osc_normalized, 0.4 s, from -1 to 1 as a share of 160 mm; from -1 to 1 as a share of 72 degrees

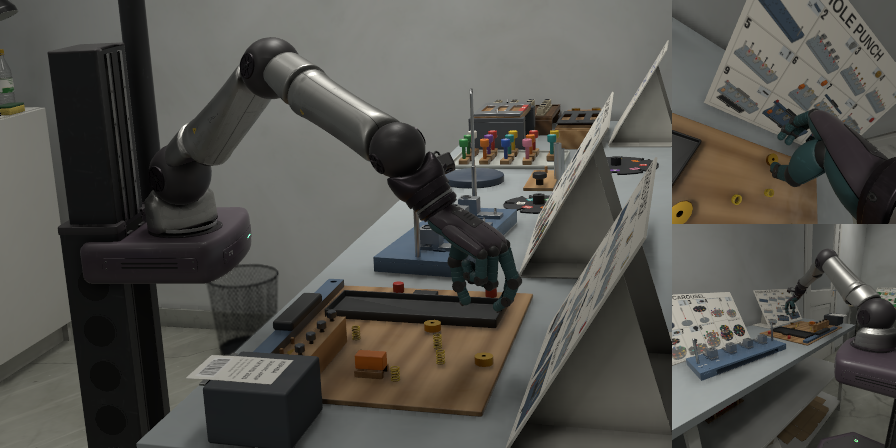R 639 -428 97, 0 0 -100, 95 -31 0, 36, tips 15 21 124, 23 72 125, 6 73 125, -10 41 66, -21 39 59. Base. Camera 717 -1793 568, -19 95 -25, 98 18 -6

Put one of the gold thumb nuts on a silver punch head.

[0.005, -0.081, -0.247, -0.001, 0.000, -0.023, 0.24, 0.000, 0.000, 0.000, 0.000, 0.000, 0.000, 0.000, 0.000, 0.000, 0.000, 0.000, 0.000, 0.000, 0.000, 0.000, 0.000, 0.000, 0.000]
